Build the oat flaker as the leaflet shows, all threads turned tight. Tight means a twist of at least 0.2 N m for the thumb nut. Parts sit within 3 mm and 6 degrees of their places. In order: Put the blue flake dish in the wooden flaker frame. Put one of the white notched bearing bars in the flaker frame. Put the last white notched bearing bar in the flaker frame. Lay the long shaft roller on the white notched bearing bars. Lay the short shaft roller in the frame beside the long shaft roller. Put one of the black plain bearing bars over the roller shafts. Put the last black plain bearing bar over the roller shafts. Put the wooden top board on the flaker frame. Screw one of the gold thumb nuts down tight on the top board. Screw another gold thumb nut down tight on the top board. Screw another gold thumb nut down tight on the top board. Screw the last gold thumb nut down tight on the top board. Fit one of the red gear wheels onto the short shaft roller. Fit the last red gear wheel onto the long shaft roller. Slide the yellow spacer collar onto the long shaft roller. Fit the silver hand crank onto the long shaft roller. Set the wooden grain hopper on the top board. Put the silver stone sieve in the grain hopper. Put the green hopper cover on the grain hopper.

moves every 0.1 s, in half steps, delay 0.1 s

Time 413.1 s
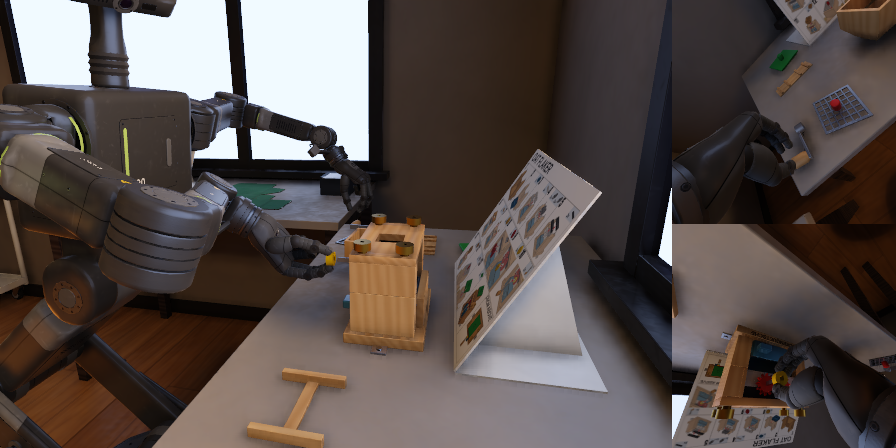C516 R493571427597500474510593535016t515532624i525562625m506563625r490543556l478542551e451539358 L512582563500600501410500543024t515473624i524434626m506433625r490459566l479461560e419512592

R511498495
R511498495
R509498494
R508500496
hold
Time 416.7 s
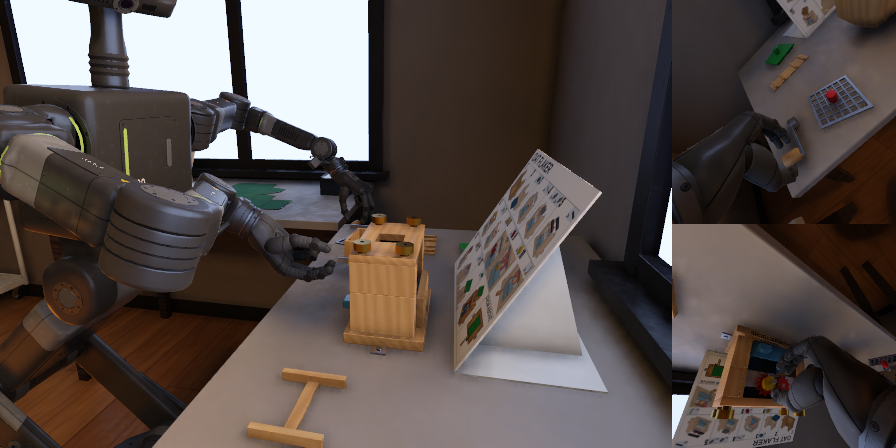C516 R493571427597500474510593535027t515526625i524568626m506568625r490539565l479539559e451538358 L512592563500600500410500543036t515479624i524428626m506428625r490459566l479461560e422513592

Rr500501501 L499516497
R498498499
hold
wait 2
Lt500494500i500506500m500505500
hold
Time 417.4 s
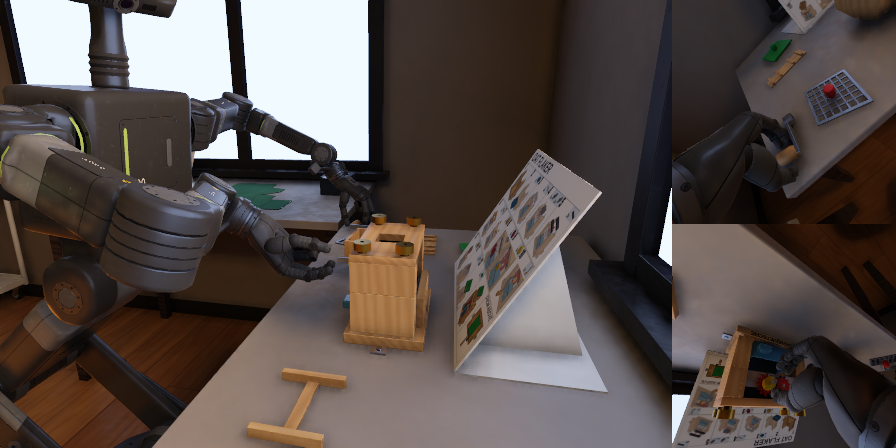C516 R492571427596500473510593535027t515526625i524568626m506568625r490540566l479539560e451538358 L512594563500600500410500543036t515478624i524428626m506428625r490459566l479461560e423513592

Lt500494500i500506500m500505500
Lt500495500i500506500m500505500
Lt500496500i500506500m500505500
Lt500496500i500506500m500505500
Lt500501500i500501500m500505500
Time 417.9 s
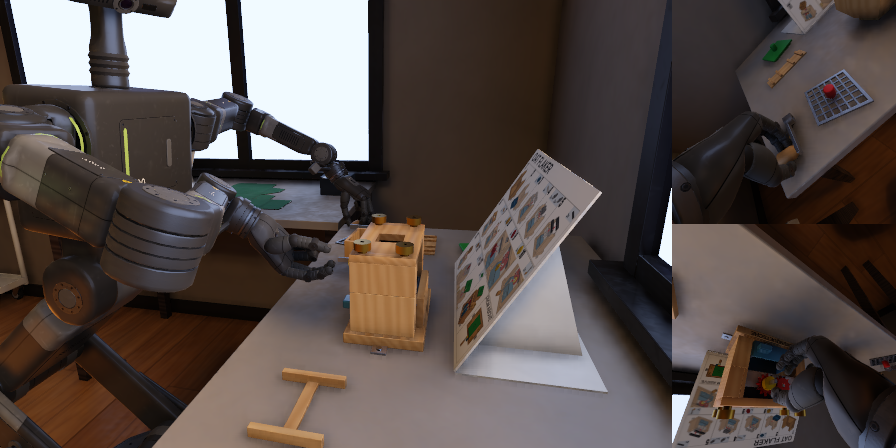C516 R492571427596500473510593535027t515526625i524568626m506568625r490540566l479539560e451538358 L512594563500600500410500543019t515471625i524437626m506436625r490459566l479461560e423513592

Lt500496499i500503499m500501499
Lt501487497i499507498m500504498r500500498l500500498
Lt502479493i498511496m500507496r500500497l501500497
L498492499t502477492i498512496m500509496
L498480499i498513496m500510496r500500497l501499497
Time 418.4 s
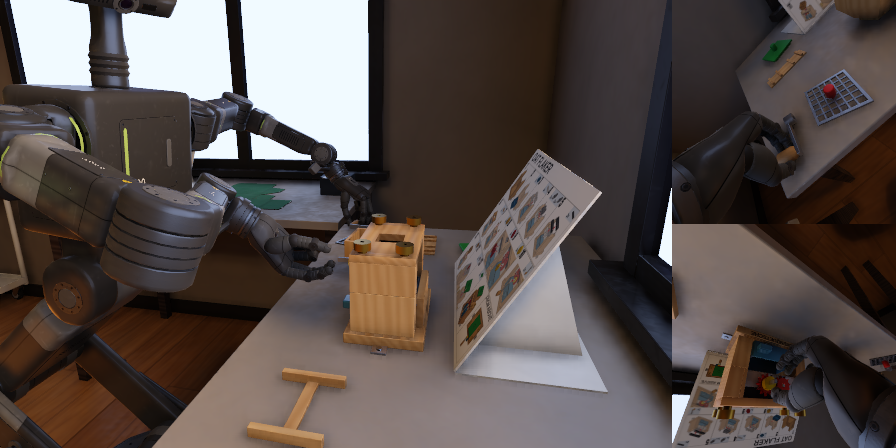C516 R493571427596500473510593535027t515526625i524568626m506568625r490540566l479539560e451538358 L512594563500600500410500543016t515469624i524438626m506437625r490460563l479461557e422513592

L499470497r500500497
L499466497l500500498
L499472497t503479493r500500497l500500498
L498484499
Lr500499497l500499498
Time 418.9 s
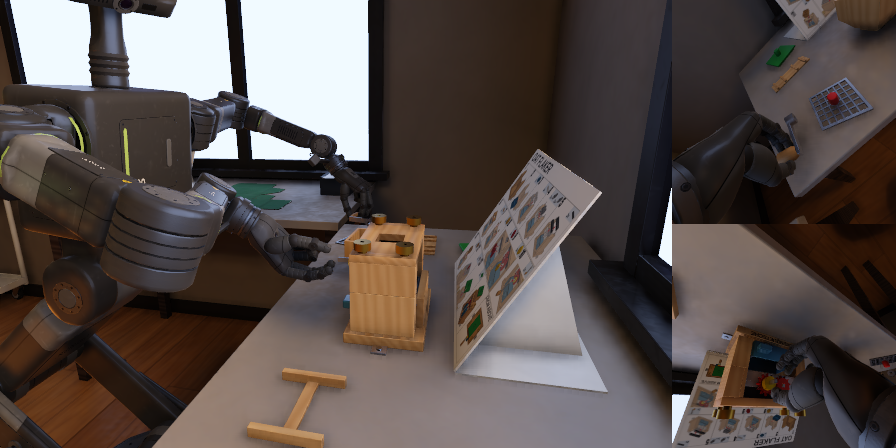C516 R492571427596500473510593535027t515526625i524568626m506568625r490540566l479539560e451538358 L512588563500600500410500543016t515469624i524438626m507437625r490460559l479460554e420512592

hold
hold
R494492501509508501500 L501486484500496500500r499499498l500499498
R492484502519518504500 L502472465500492500500
R486474500537532506500 L502456438499480502500e502504501
R485468494552546509500 L501444418499468504500
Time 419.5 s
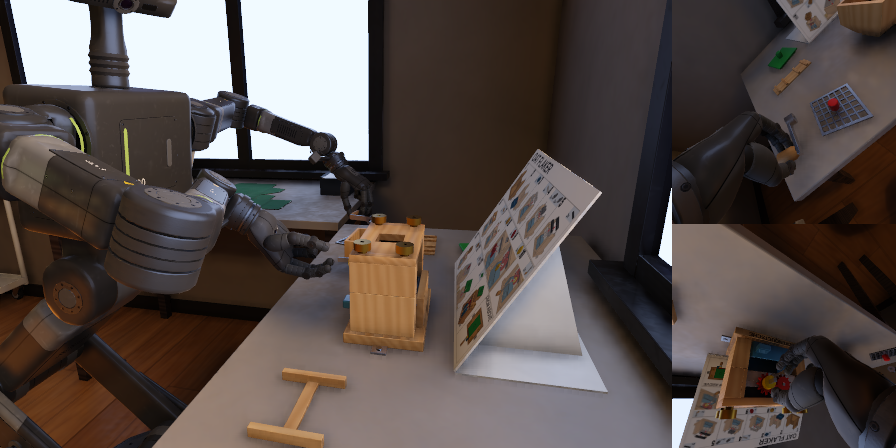C516 R491569427594504466511590542027t515526625i524568626m506568625r490540566l479539560e452541360 L512584559500600500408500539016t515469624i524438626m507437625r490458556l478459551e420512592

R483462486562554512500 L497440403499458504500
R485460475564558513500 L492446395497450505500
R487452459566562514500e494494484 L487450389497446505500
R489448446569564513500e491442453 L483452384498446503500
R491440428571566513500e469406418 L478456378498446503500
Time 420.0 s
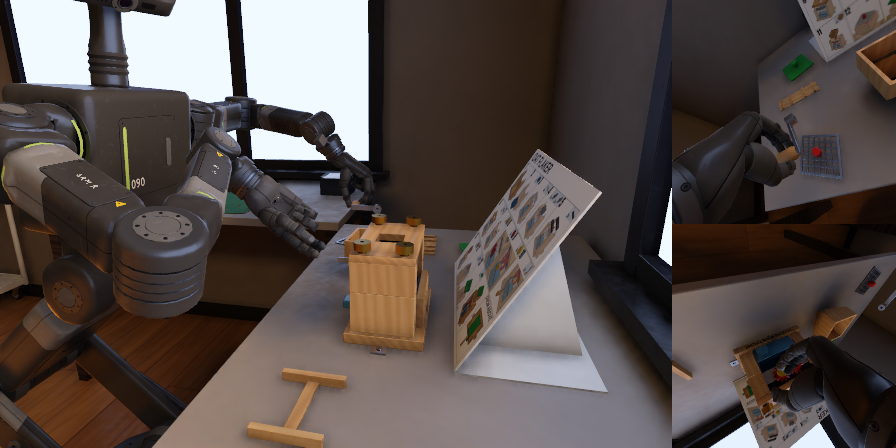C516 R486560420565543437533558574027t515526625i524568626m506568625r490540566l479539560e449541357 L510571533496600497400496500016t515469624i524438626m507437625r490458556l478459551e435517590

R492440414573566514500e437414401 L472460376497448505500
R495442399573566514500e410454401 L468466378498450506500t504478492m499510496r500499500
R498446387570564515500e393488412 L463472377498452506500
R503450376569562513500 L461476373498452506500e652498369
R506456368564560513500 L459482372497454508500e633460354
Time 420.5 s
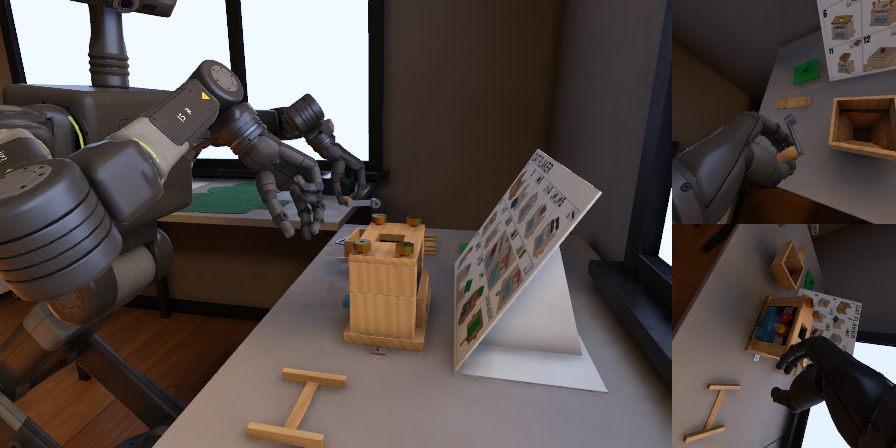C516 R484547396522586454572517567027t515526625i524568626m506568625r490540566l479539560e426530333 L503562501496600492410493456016t516469624i524438626m506438625r490457556l478459551e474522567

R508470365558554511500 L457486376500454507500e609426347
R511478361554548510500e399508464 L456488377498454506500e582410340
R512488367543538508500 L457492380499456504500e553404339
R513496375530528506500 L458496378498456506500e529406338
R511502403516516501500 L459500379497458505500e508410340
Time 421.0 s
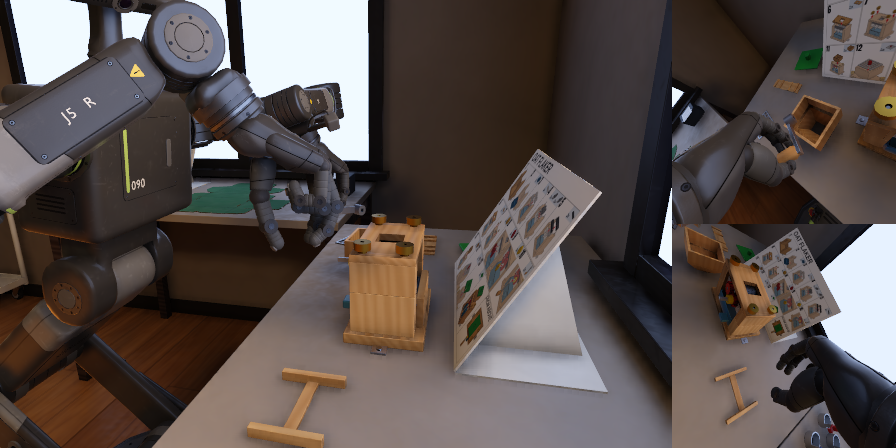C516 R487542362501600495594501535027t515526625i524568626m506568625r490540566l479539560e403531324 L493560469495599490435489425016t516469624i524438626m506438625r490457556l478459551e493501526

R509506434506508502500 L459506379497458505500e486414344
R507500466 L461510378498460503500e453392336
L463514377498460503500e420386331
R497496501 L471514380496468502500e416424344
L474518382496478502500e434484364
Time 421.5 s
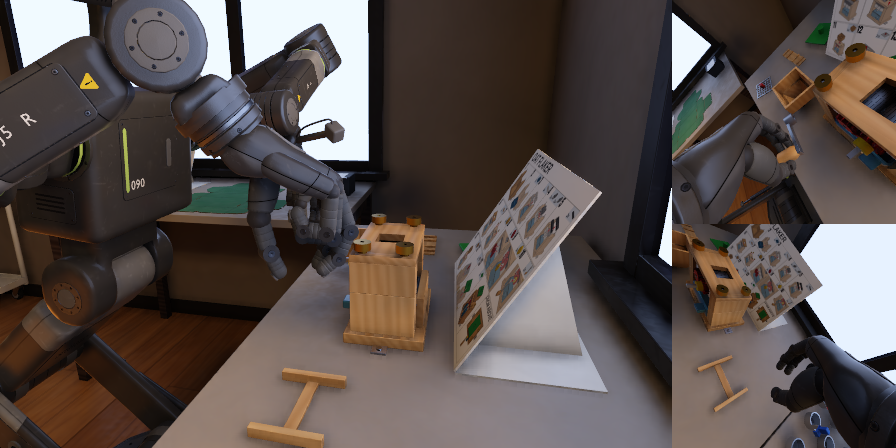C516 R489543350500600500595500530027t515526625i524568626m506568625r490540566l479539560e400531323 L484563436496599487467486407016t516469624i524438626m506438625r490457556l478459551e480477484

L484520397496488502500e467532400
L496518417e493556432
L507510451e509554465
L510502478e510536485
L508498496500500500500e507518497
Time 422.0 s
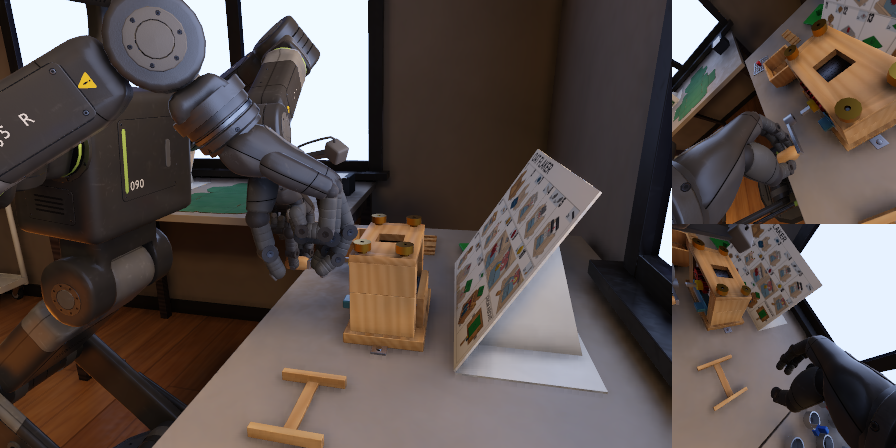C516 R489543350500600500596500530027t515526625i524568626m506568625r490540566l479539560e401531323 L483567414496599485475485404016t516469624i524438626m506438625r490457556l478459551e477486469

hold
R498496503501500498500
hold
R499498502
hold
